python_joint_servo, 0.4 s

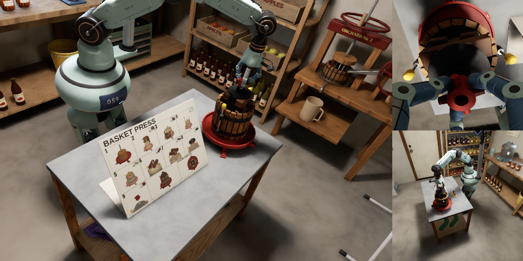R joints -32 45 58 -3 75 163, 536 336 1062, -3 -2 -100, -64 -77 4, 29, tips 0 -17 146, 20 11 146, -25 13 147. Torso joints 314. Base. Camera 960 -598 1634, -41 63 -66, 75 65 15
arm.servo_j([-0.563, 0.792, 1.006, -0.044, 1.312, 2.838])
arm.gripper.move(0.029)
arm.move_thumb(0.000, -0.017, 0.146)
arm.move_index(0.020, 0.011, 0.146)
arm.move_middle(-0.025, 0.013, 0.147)
torso.move(0.314)
base.move(0.000, 0.000, 0.000)

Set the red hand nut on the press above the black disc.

arm.servo_j([-0.563, 0.793, 1.005, -0.046, 1.312, 2.838])
arm.gripper.move(0.091)
arm.move_thumb(0.000, -0.051, 0.147)
arm.move_index(0.045, 0.026, 0.146)
arm.move_middle(-0.050, 0.029, 0.145)
